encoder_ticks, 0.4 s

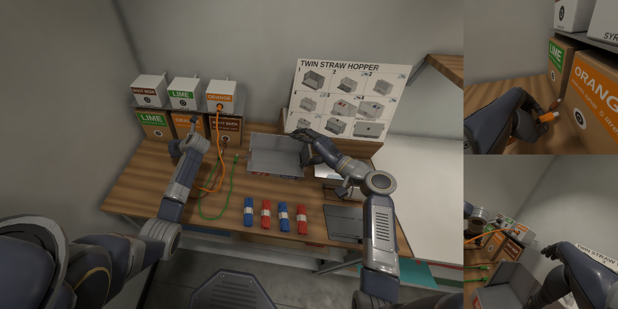R joints 62 22 -51 93 90 -57 -61, 544 -164 204, 48 57 -67, 53 42 74, 96, tips 15 -12 123, 21 106 124, 4 106 125, -13 107 122, -28 104 102. L joints 2 29 -9 70 -40 -77 115, 618 311 63, 55 6 -83, 9 -100 -1, 4, tips 15 -33 124, 16 -60 125, 7 -45 63, -10 -43 56, -22 -42 51. Torso joints 668. Base. Camera 109 10 675, 63 9 -77, 14 -99 0
2752,2298,1472,3103,3077,1396,1351,96,15,-12,123,21,106,124,4,106,125,-13,107,122,-28,104,102,2073,2375,1949,2839,1592,1171,3354,4,15,-33,124,16,-60,125,7,-45,63,-10,-43,56,-22,-42,51,668,0,0,2048

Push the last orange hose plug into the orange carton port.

2753,2297,1472,3103,3077,1396,1350,96,15,-12,123,21,106,124,4,106,125,-13,107,122,-28,104,102,2089,2395,1918,2810,1628,1210,3325,0,17,-52,117,19,-42,118,7,-45,63,-10,-42,56,-21,-41,51,669,0,0,2048
